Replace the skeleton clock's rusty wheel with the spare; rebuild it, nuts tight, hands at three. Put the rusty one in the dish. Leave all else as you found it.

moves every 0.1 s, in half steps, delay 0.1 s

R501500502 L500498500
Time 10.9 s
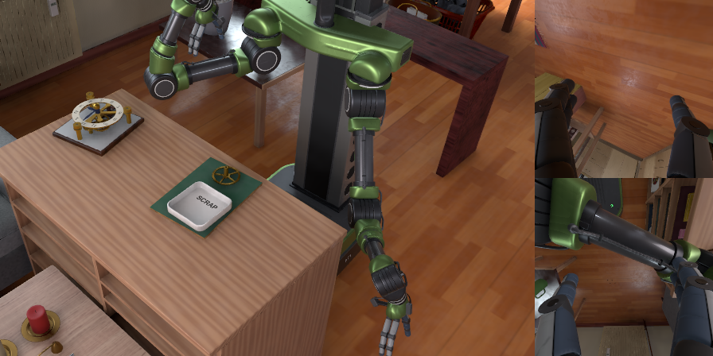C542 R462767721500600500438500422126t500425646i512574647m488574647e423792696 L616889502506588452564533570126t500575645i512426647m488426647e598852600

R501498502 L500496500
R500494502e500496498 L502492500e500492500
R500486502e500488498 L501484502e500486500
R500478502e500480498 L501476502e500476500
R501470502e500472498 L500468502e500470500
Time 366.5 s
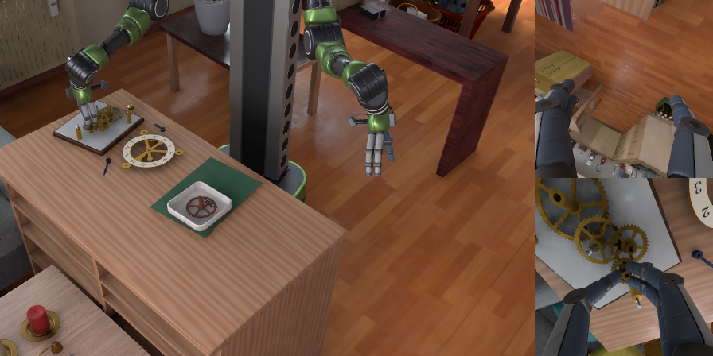C542 R369803649506600494555491417004t500489645i512511646m488511646e417727712 L589755550515588454549533580126t500575645i512426647m488426647e553718644

Rt500496500i500504500
Ri500502500
Rt500497501m500501500
Rt500497501
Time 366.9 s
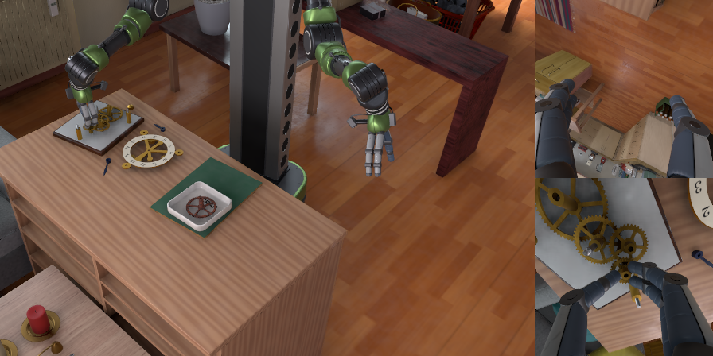C542 R369803649506600494555491417011t500486644i512514646m488514646e417727712 L589755550515588454549533580126t500575645i512426647m488426647e553718644

hold
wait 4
R500480502
R500458502
R502434500i500501500
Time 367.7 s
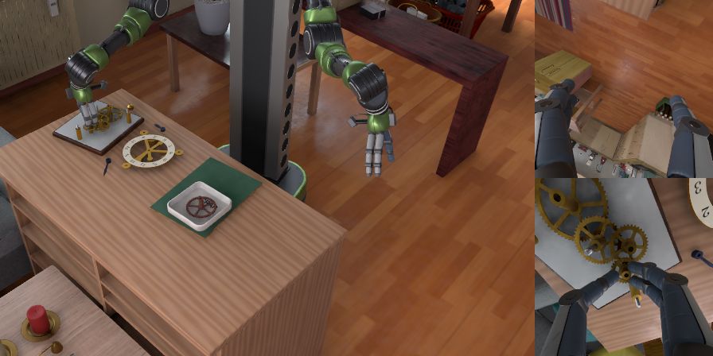C542 R369802649506600494555491417013t500484645i512514646m488515646e417727712 L589755550515588454549533580126t500575645i512426647m488426647e553718644

R511428498500498500500t500495500i500505500m500505500
R533444489502492500500t500487500i500514501m500513500
R556468478502484500500t500479500i500521501m500521500
R584496466501476502500t500475500i500526500m500526500
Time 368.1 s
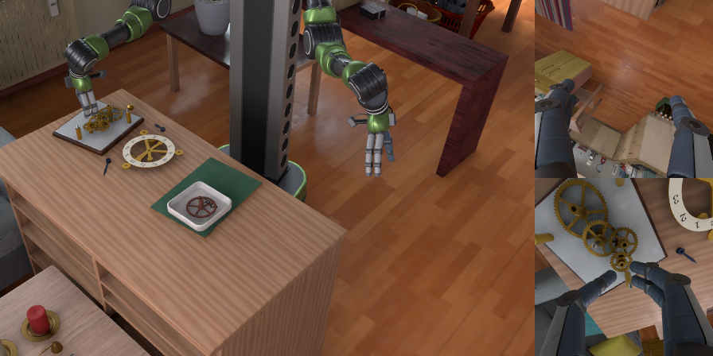C542 R371791648506600494557492418023t500479645i512519646m488519646e419728713 L589755550515588454549533580126t500575645i512426647m488426647e553718644

R600514458501472502500t500473500i500528500m500528500
R611524454501470502500t500479500i500522500m500522500
R614528452501470502500i500514500
R614530452501470502500
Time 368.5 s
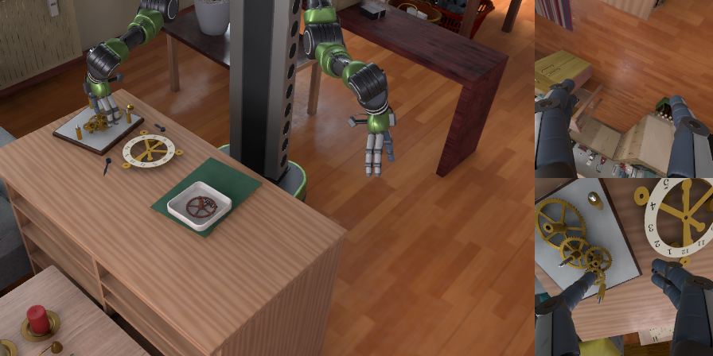C542 R388792640505600496569494428084t500449646i512550647m488550647e426729712 L589755550515588454549533580126t500575645i512426647m488426647e553718644

R612528452500470502500
R612528452500470502500
R612528452500470502500
R607526455501470502500
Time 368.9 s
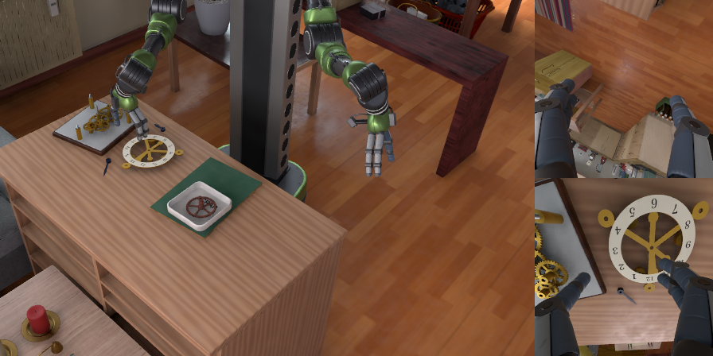C542 R406797633504600498580496441095t500444646i512556647m488555647e434728708 L589755550515588454549533580126t500575645i512426647m488426647e553718644

R595524461501474502500
R570524473500480502500
R543524483
R520516494498494500500
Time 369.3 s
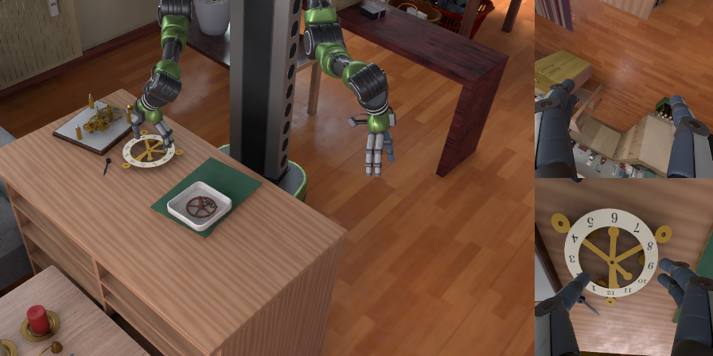C542 R425802625502600499589498455095t500443646i512556647m488555647e441724701 L589755550515588454549533580126t500575645i512426647m488426647e553718644

R506506499
hold
hold
hold
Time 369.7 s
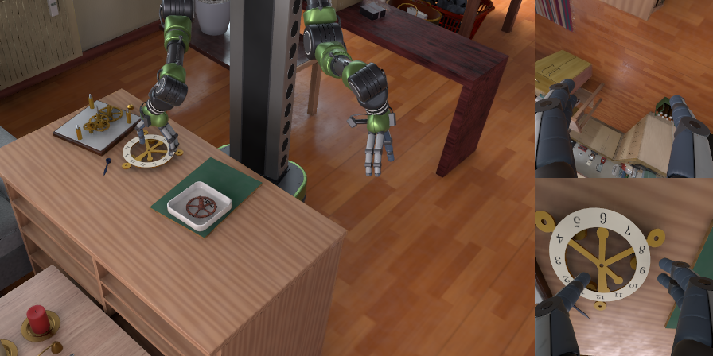C542 R429804623502600499591498459095t500443646i512556647m488555647e442723700 L589755550515588454549533580126t500575645i512426647m488426647e553718644

R500510502
R498524501
R498534501502502500500
R497536503
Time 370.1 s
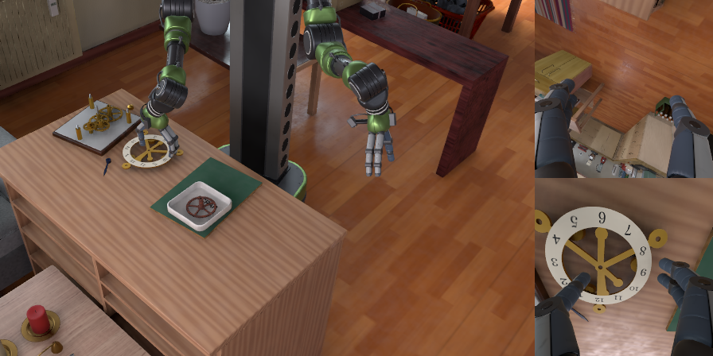C542 R428807623502600499591498459095t500443646i512556647m488555647e442722699 L589755550515588454549533580126t500575645i512426647m488426647e553718644

R500530502
R501524504
hold
R499504504
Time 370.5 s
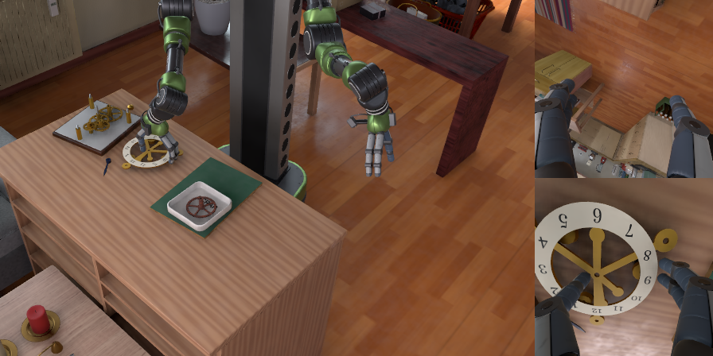C542 R428813623501600500591499458095t500443646i512556647m488555647e442718694 L589755550515588454549533580126t500575645i512426647m488426647e553718644

hold
Rt500504500i500497500m500496500
Rt500512500i500489500m500488500
Rm500488500
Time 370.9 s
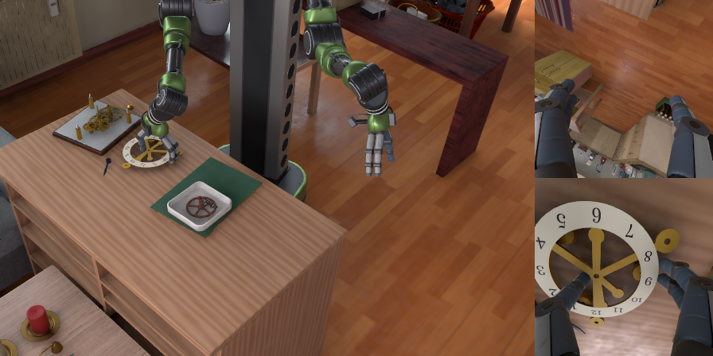C542 R428813623501600500591499458094t500444646i512555647m488555647e442718693 L589755550515588454549533580126t500575645i512426647m488426647e553718644

Rt500501500i500501500m500499500
Rt500505500i500497500m500497500
Rt500512500i500493500m500492500
Rt500516500i500488500m500488500
hold
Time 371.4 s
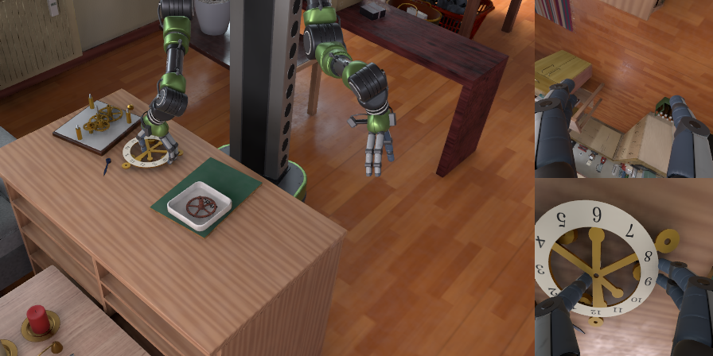C542 R428813623501600500591499458085t500449645i512552647m488551646e442718693 L589755550515588454549533580126t500575645i512426647m488426647e553718644

Rt500516499i500487500m500486500
hold
Ri500486500
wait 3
R499496504
hold
hold
R499476504
R494452507
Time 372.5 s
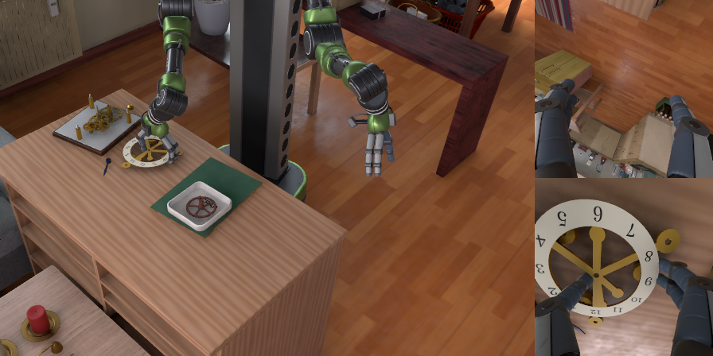C542 R428813623502600500591498458084t500450645i512552647m488551646e442718693 L589755550515588454549533580126t500575645i512426647m488426647e553718644

R479424518498498500500
R464408533500496500500
R446404547500494500500
R432412556500494500500
